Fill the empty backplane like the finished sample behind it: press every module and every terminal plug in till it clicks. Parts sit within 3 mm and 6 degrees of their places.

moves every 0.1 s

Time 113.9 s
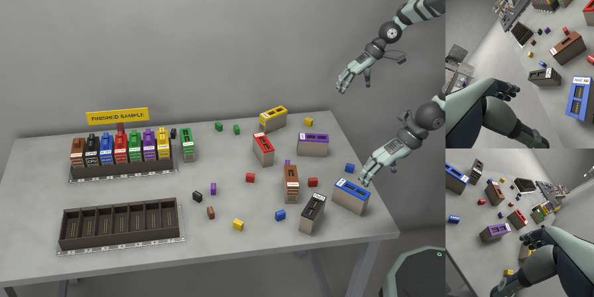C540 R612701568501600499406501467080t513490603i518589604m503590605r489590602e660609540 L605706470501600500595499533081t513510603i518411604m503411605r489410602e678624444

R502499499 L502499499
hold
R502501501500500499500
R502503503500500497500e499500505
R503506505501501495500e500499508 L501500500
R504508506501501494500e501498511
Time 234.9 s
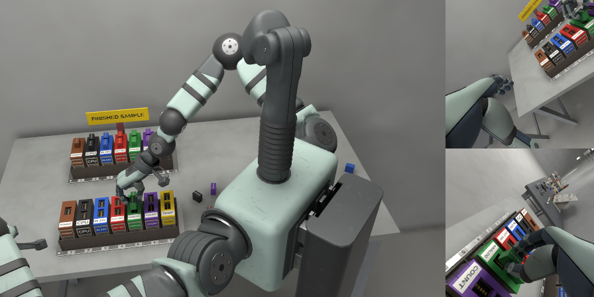C540 R439723463500600500401500485011t512526604i520550605m505550605r492535547e507631501 L390699397500600500540500409081t513527593i518395593m504394595r489394591e440656324

R501505501498501501500
R502508501498500501500t500511497r500501500
R502508501
R502508500
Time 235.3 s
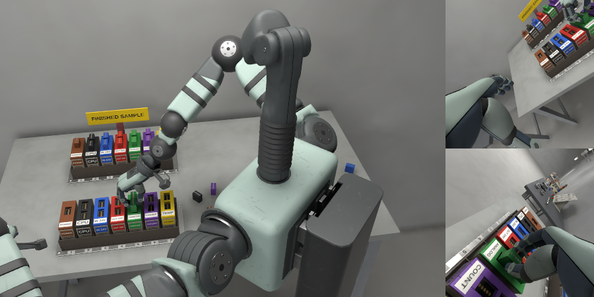C540 R439727463499600498401498485011t512526604i520549605m505550605r492536547e506633502 L390699397500600500540500409081t513527593i518395593m504394595r489394591e440656324

R501506500
R501504500
hold
hold
R502503499502501500500t503524491i498489496m500490495r500499501
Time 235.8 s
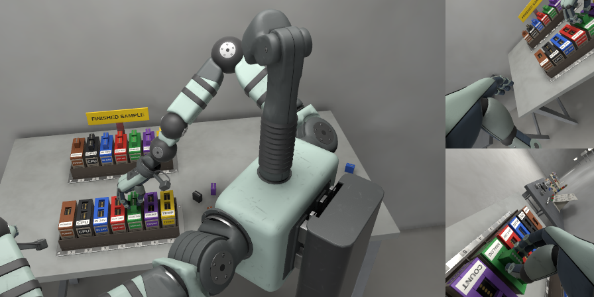C540 R439727463498600498401498485011t511525604i520549605m505550605r492536547e506634502 L390699397500600500540500409081t513527593i518395593m504394595r489394591e440656324

R502505499503502500500t506538479i497481491m499482490
R501507499t508545469i496476487m499478486
R501510499501500500500
R502514500r500501500
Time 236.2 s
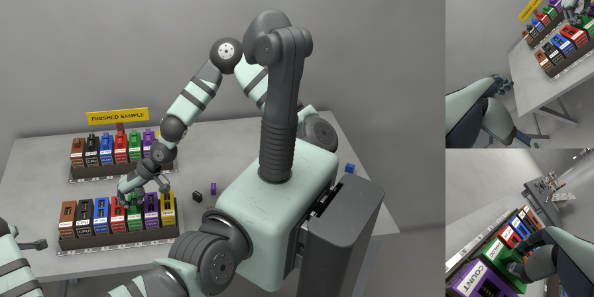C540 R439728463497600501401498487009t510527604i519548605m505549604r492535548e504634501 L390699397500600500540500409081t513527593i518395593m504394595r489394591e440656324

R501518500t510544470m498478486
R501517500r500501499
hold
hold
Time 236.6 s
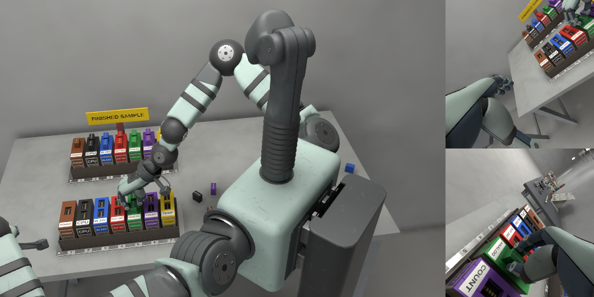C540 R439729463497600501401497487009t510526604i519547604m506548604r492537547e503635501 L391699397500600500540500409081t513527593i518395593m504394595r489394591e440656324

R502507500t504526489i498488495m499488495
R502502500t499500500i500499500m500499500r500500501
R501501500t500499500i500501500m499500500
R502500500m499501500
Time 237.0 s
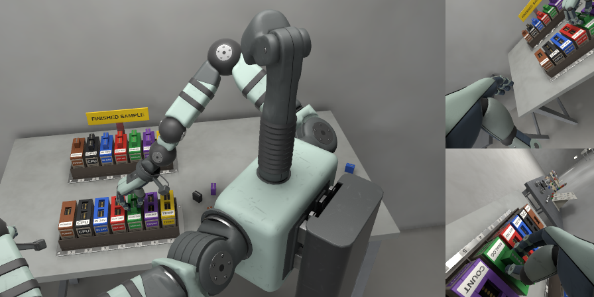C540 R438729463498600501401498487013t510523604i519548605m506549604r492537547e504634500 L390700397500600500540500409081t513527593i518395593m504394595r489394591e440656324

Rt500501500i500501500
Ri500502500m500502500
R502499500t500497499i500505500m501505500
R502497500t501494500i500511500m500511500r500498503
